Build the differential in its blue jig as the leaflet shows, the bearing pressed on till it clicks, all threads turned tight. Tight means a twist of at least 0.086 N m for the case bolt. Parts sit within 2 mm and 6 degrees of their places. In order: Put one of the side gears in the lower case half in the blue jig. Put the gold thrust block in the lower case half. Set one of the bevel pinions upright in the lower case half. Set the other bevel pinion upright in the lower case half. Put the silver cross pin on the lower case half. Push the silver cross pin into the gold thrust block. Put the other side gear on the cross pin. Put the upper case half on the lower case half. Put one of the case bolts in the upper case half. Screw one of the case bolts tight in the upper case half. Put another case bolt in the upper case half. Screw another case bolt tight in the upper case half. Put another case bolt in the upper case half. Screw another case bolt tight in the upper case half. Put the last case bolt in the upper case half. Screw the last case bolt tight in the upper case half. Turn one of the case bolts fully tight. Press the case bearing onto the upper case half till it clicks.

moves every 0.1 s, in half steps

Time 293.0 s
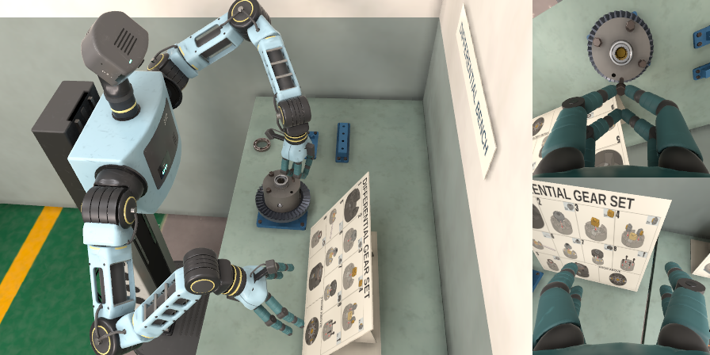C549 R494740374571570509513500401112t518434631i519565631m481565632r481434631e399753363 L502754474501600501549499587007t519511630i519488630m481495628r481506628e475676543

L485502476
L492500489498490500500
hold
hold
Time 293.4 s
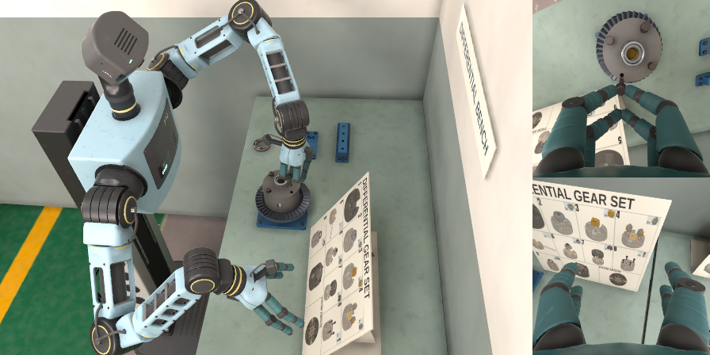C549 R494740374571570509513500401112t518434631i519565631m481565632r481434631e399753363 L501755472500600500544499590007t519511630i519488630m481495628r481506628e476676540

hold
Lt500487495i500524487
hold
hold
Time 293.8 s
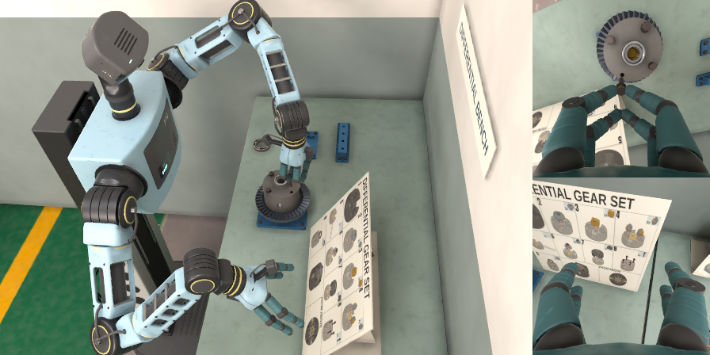C549 R494740374571570509513500401112t518434631i519565631m481565632r481434631e399753363 L501755472500600500544500590007t519511630i519488630m481495628r481506628e476676540

hold
hold
L499500504
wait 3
L499506504
L499514506
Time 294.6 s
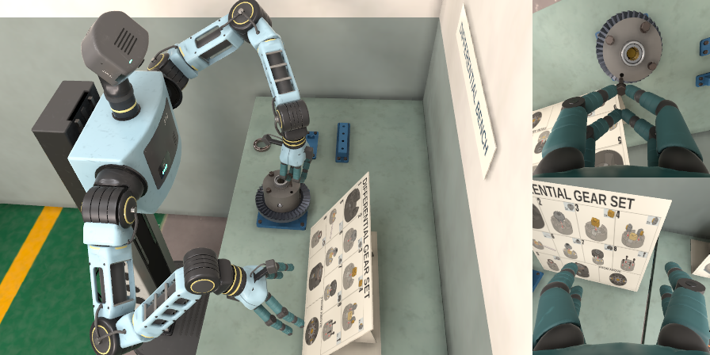C549 R494740374571570509513500401112t518434631i519565631m481565632r481434631e399753363 L501755472500600500544500590007t519511630i519488630m481495628r481506628e476676540

L499526506
L499532506
L499532506
L499526504
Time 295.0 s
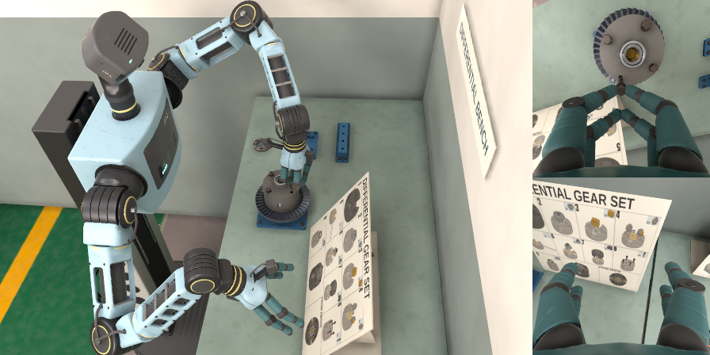C549 R494740374571570509513500401112t518434631i519565631m481565632r481434631e399753363 L501760473500600500544500590007t519511630i519488630m481495628r481506628e477678540

L498520502
L498514502
hold
hold
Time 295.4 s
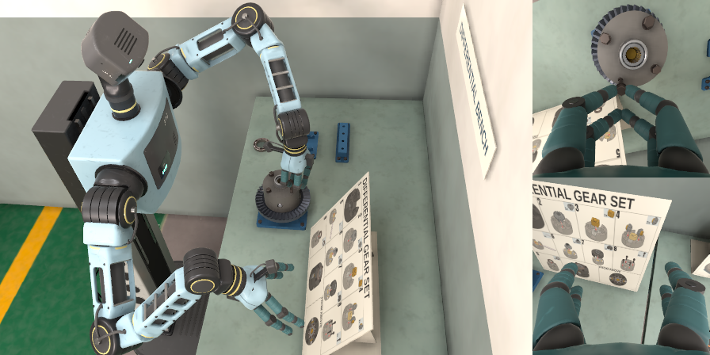C549 R494740374571570509513500401112t518434631i519565631m481565632r481434631e399753363 L501762473500600500544500590007t519512631i519488630m481495628r481506628e477679540

hold
hold
L498510502
L498520500
L498534500
